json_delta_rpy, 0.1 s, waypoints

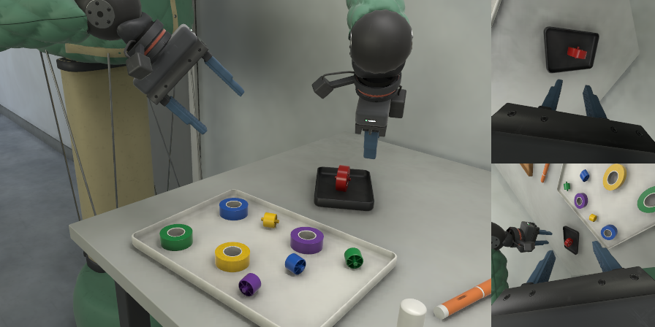R 717 -332 213, 45 55 -70, -46 -54 -71, 72. L 867 -99 131, -18 45 -88, -32 82 48, 40. Camera 1197 -813 392, -61 70 -37, 75 66 0

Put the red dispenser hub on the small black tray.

{"done": true}
